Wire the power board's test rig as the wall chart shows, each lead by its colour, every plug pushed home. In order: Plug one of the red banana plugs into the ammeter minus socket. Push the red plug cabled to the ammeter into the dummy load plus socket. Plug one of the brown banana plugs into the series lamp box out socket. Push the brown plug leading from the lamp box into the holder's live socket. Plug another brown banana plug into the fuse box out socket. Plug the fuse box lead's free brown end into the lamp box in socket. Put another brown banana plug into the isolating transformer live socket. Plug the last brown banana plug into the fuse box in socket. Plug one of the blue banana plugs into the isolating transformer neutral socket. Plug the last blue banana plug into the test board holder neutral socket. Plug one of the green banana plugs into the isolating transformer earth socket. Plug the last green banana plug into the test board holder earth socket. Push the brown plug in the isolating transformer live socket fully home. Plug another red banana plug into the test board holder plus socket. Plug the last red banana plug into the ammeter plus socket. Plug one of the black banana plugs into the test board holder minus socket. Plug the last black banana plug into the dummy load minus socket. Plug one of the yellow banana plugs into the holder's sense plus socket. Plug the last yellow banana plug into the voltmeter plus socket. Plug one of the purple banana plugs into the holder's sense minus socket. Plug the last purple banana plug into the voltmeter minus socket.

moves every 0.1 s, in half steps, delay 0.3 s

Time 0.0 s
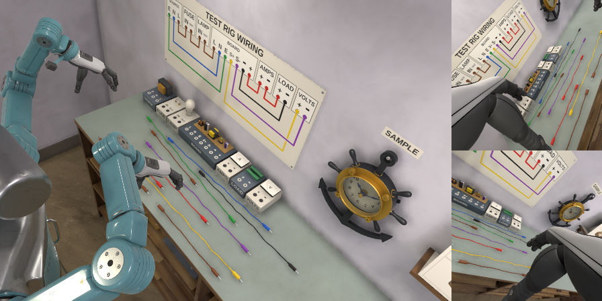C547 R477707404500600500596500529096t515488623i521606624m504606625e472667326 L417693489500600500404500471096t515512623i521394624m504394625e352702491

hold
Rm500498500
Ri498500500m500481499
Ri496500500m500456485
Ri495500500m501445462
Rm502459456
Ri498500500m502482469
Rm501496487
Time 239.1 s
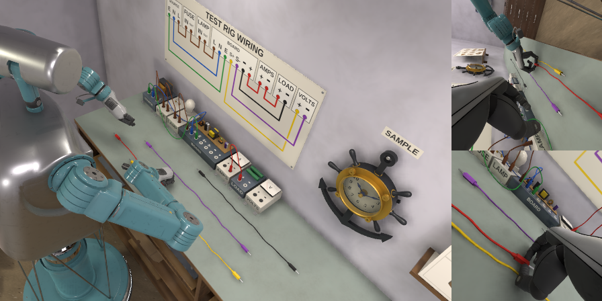C547 R476782460505600504575493566002t518533606i519556608m506543571e498726382 L436748512542583537434500575016t515475625i515431626m507457574e338695543

R502502500m500500497
R502500500
R502498500
R502492500m500501498
R500486500
R500482500
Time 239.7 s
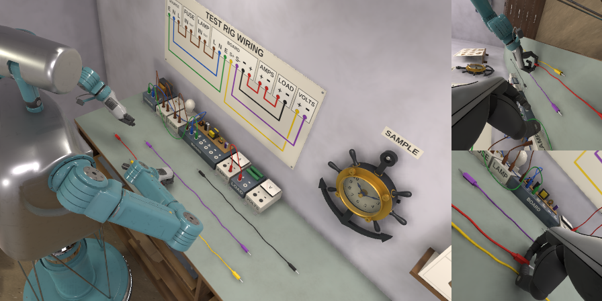C547 R476782460505600504575493566001t518534606i519556608m506544567e498726382 L436748512542583537434500575016t515475625i515431626m507457574e338695543

R500478502
R501470506505500505500
R501462515510500509500
R501450523515498514500
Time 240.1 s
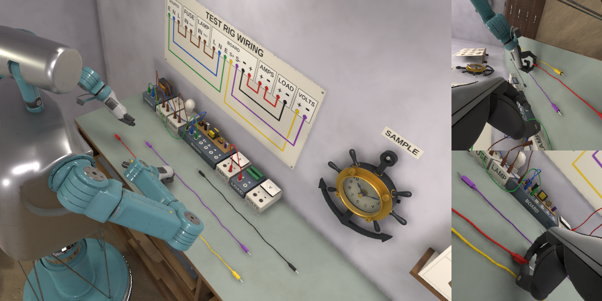C547 R476780460505600504575493566001t517535606i519556608m506545565e499726382 L436748512542583537434500575016t515475625i515431626m507457574e338695543

R499438529520498519500e515472487
R500432533525498523500e516470483
R501430537527498525500e514474483
R499430537527498525500e512478484
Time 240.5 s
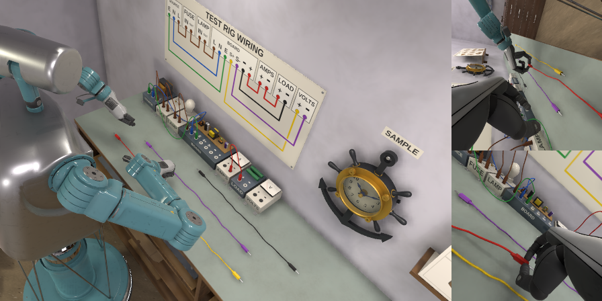C547 R476772463499599511575494566001t517535606i519556608m506545565e500723381 L436748512542583537434500575016t515475625i515431626m507457574e338695543

R501428539527498523500
R501432539527498523500
R501436539527498525500
R500442541529498526500
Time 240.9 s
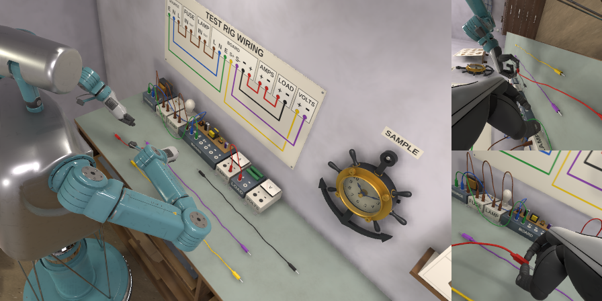C547 R475757471482594529575494566001t517535606i519556608m506545565e504717377 L436748512542583537434500575016t515475625i515431626m507457574e338695543

R499448545529498526500
R499454547527498525500
R499458547527498523500e497506512
R499458547527500523500
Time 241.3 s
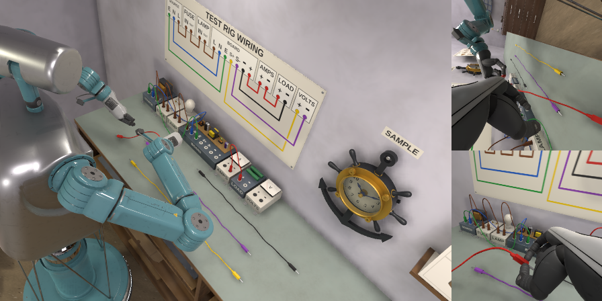C547 R475742480466582546575494566001t517535606i519556608m506545565e505715376 L436748512542583537434500575016t515475625i515431626m507457574e338695543

R497456545525500523500
R497454536522498520500
R500452527515498514500
R500456516509500506500
